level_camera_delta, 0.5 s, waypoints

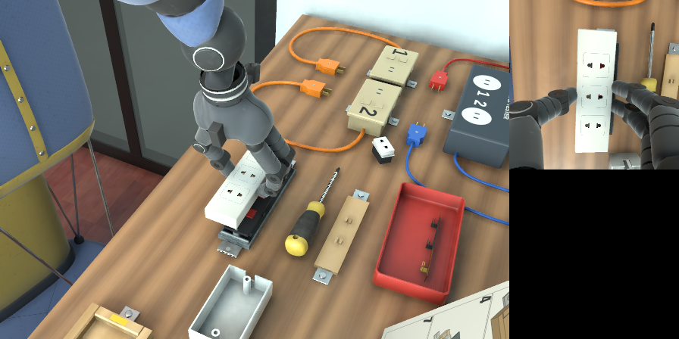R -8 598 602, 14 98 15, 89 -6 -45, 46, tips 0 -34 176, 15 34 178, -15 34 178. Base. Camera 660, 0 70 71, 100 -1 0

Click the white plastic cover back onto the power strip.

R518525492499500500485t500528490i500476493m500477494 B500500500
